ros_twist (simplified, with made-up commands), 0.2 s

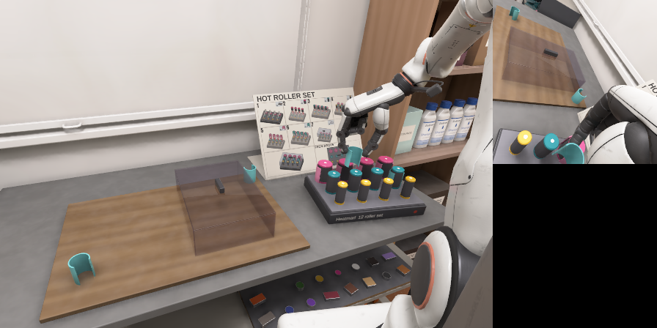R 596 -131 185, 1 2 -100, 40 92 2, 20, tips 22 38 176, 22 94 178, 9 64 89, -14 60 80, -31 59 72. Base. Camera -115 283 540, 87 -12 -47, -13 -99 2

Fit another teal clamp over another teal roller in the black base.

twist: {linear: {x: 0.010, y: -0.073, z: -0.041}, angular: {x: 0.00, y: -0.01, z: 0.02}}
gripper: {position: 0.005}
thumb: {thumb_x: 0.000, thumb_y: 0.000, thumb_z: 0.000}
index: {index_x: 0.000, index_y: 0.000, index_z: 0.000}
middle: {middle_x: 0.000, middle_y: 0.000, middle_z: 0.000}
ring: {ring_x: 0.000, ring_y: 0.000, ring_z: 0.000}
little: {little_x: 0.000, little_y: 0.000, little_z: 0.000}
cmd_vel: {linear: {x: 0.000, y: 0.000}, angular: {z: 0.00}}
